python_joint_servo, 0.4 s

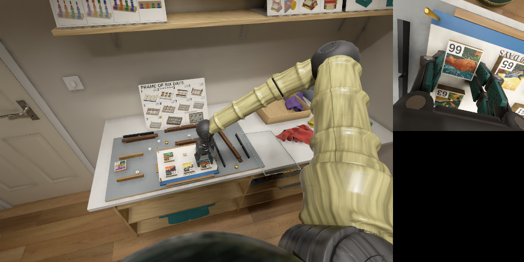R joints 111 49 35 116 85 49 -107, 614 -296 894, 0 0 -100, 18 98 0, 57. Torso joints 799. Base. Head -24 44. Camera 125 -34 1651, 66 -29 -70, -41 -91 0
arm.servo_j([1.930, 0.847, 0.603, 2.029, 1.483, 0.851, -1.868])
arm.gripper.move(0.057)
torso.move(0.799)
base.move(0.000, 0.000, 0.000)
head.move(-0.418, 0.771)

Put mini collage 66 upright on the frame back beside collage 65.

arm.servo_j([1.929, 0.852, 0.604, 2.029, 1.481, 0.844, -1.871])
arm.gripper.move(0.069)
head.move(-0.416, 0.771)
